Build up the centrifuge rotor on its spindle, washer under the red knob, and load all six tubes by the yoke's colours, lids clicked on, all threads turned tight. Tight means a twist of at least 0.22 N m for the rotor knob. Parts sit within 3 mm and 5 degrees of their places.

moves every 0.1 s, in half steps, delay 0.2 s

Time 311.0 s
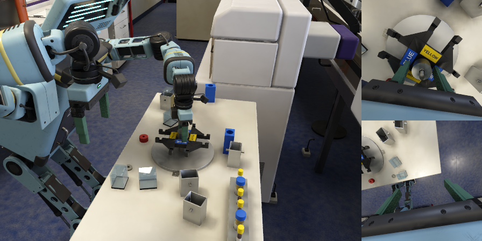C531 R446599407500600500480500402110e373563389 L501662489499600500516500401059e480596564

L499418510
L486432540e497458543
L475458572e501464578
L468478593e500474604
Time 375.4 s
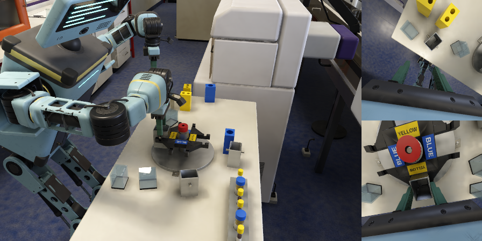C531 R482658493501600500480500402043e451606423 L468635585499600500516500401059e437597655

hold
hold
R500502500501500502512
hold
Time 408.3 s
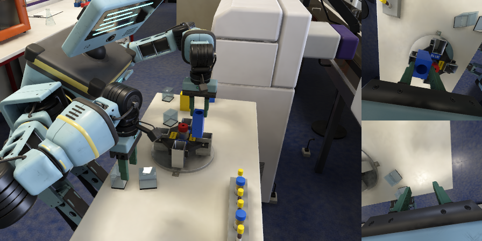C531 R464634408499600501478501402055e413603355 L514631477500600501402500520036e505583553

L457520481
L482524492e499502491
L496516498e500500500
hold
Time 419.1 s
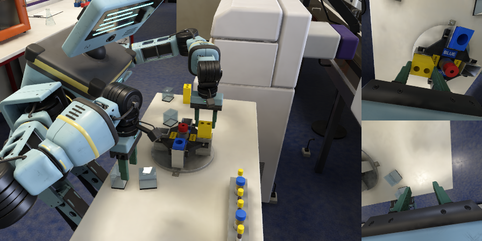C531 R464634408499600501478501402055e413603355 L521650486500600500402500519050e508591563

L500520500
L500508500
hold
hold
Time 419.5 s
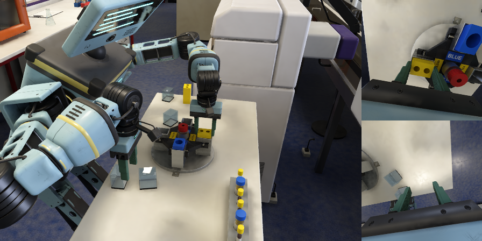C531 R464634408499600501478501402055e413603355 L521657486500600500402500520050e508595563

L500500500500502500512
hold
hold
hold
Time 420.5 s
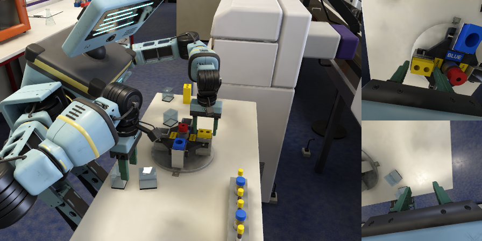C531 R464634408499600501478501402055e413603355 L521655486500600500402500520062e508595563

L490476582e487484584
L488496602501498502486e481492599
L487504609e475502605
L487504609500498500500e468506604
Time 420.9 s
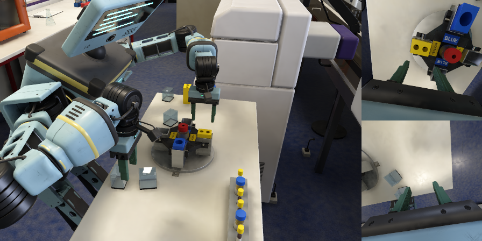C531 R464634408499600501478501402055e413603355 L520648500500600500402500519062e506591573

L486504608500498500500e462508601
L486504608
L487504609501498502500
L487504609
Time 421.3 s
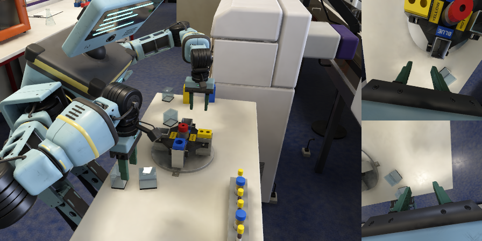C531 R464634408499600501478501402055e413603355 L517649523500600500402500518048e500592596

L489504608500498500500
L488504607e429518581
L486504608501498502500e425518574
L486504608
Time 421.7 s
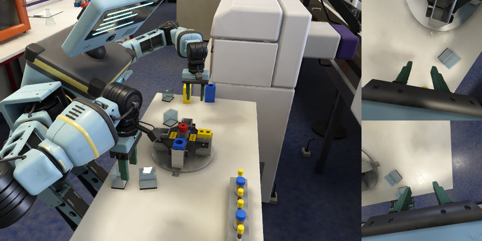C531 R464634408499600501478501402055e413603355 L515650546500600499401500516048e487597616

L486504608503498501500
L489504608502496499500
L486504608
L486504608
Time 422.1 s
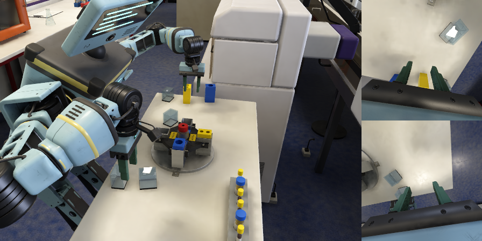C531 R464634408499600501478501402055e413603355 L512650570500600500401500515048e470602632

L488504599501498502500
L491506588
L492512562
L496514533
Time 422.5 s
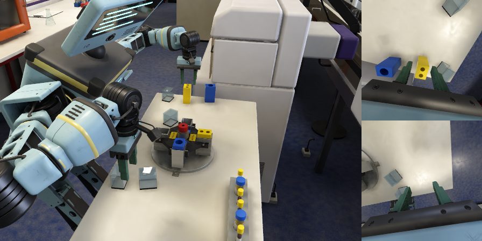C531 R464634408499600501478501402055e413603355 L510651589500600500401500514048e452608640

L498510513
hold
hold
hold
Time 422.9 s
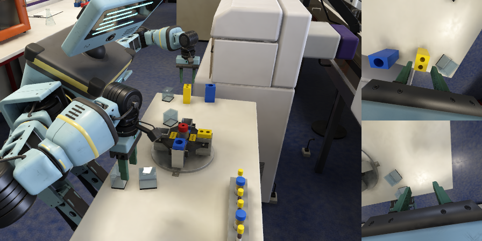C531 R464634408499600501478501402055e413603355 L509654599499600500401499513048e446610642

hold
L502516499
L502534499500498500500
L502540499
L500534500
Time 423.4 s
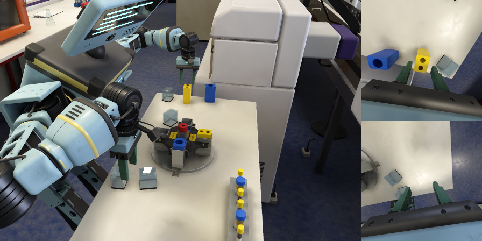C531 R464634408499600501478501402055e413603355 L509656598499600500401499513048e446610642

L500520500
hold
hold
L500498500500500500480
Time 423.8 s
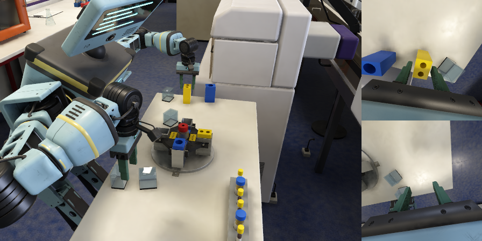C531 R464634408499600501478501402055e413603355 L509662598499600500401499512048e445611642

hold
L500500500
hold
hold
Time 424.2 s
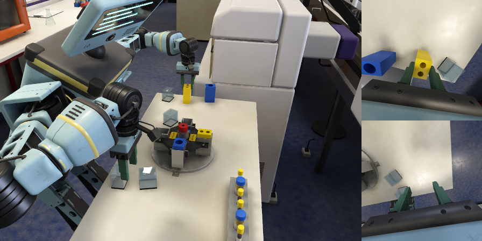C531 R464634408499600501478501402055e413603355 L509662598499600500401499512036e445611642

hold
L501482497500500500490
L499460491500496500500
L493444467502486499500
L485442442502476499500
L480452422500470500500
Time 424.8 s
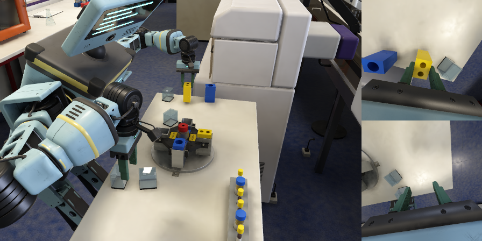C531 R464634408499600501478501402055e413603355 L509659598499600500401499512036e446610642

L478468411498466501500
L476478407500462500500
L476482407500462500500
L476480407500462500500
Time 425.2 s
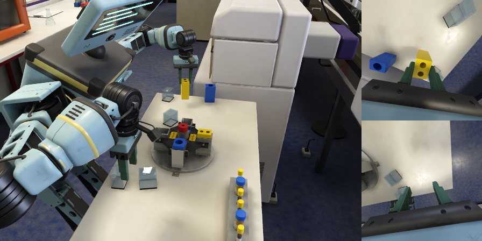C531 R464634408499600501478501402055e413603355 L505648582500600501400500490036e455607639

L474480408498462501500
L475480410498462501500e559444454
L477480409500462500500e561434446
L476476407499460498500e562440436
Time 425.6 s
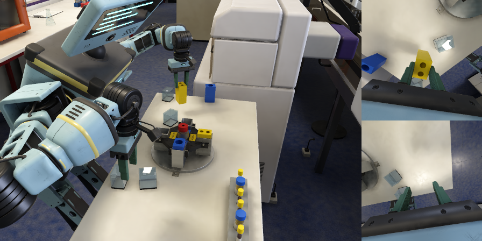C531 R464634408499600501478501402055e413603355 L499644563499600501407500463036e469602632

L475478406499462498500e562448432
L477480409498462501500e558454425
L478480406498462501500e554452418
L476480407498462501500e546452413
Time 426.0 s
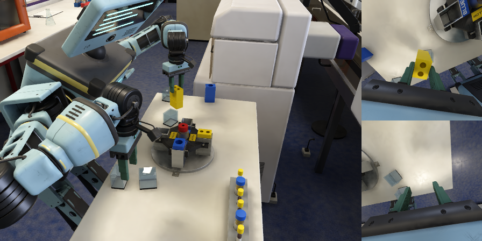C531 R464634408499600501478501402055e413603355 L494640543500600501421501439036e482590619

L476480407499462498500e539452412
L477478409499462498500e530452408
L475480410500462500500e524454405
L477480409500462500500e516456405
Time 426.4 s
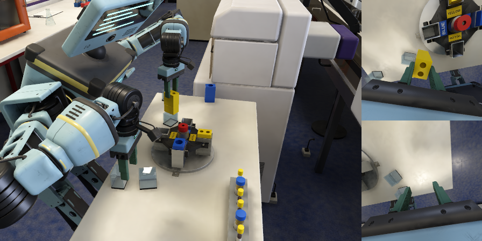C531 R464634408499600501478501402055e413603355 L489636526499600501438500422036e493579600

L477482409498462501500e508460407
L479494415497466499500
L481510428499470498500
L488522456500482500500
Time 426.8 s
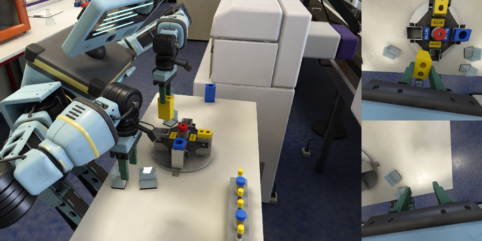C531 R464634408499600501478501402055e413603355 L484632506499600502462501407036e497570580

L494526482
L499516498498498501500
L501506502
hold
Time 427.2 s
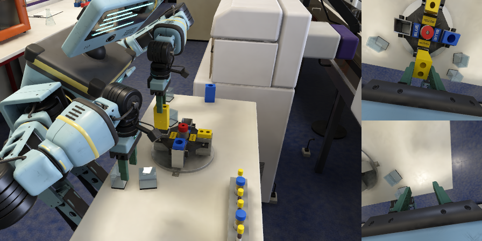C531 R464634408499600501478501402055e413603355 L481635493499600501479501402036e498568568

hold
hold
hold
L498508501499500498500
L497516502
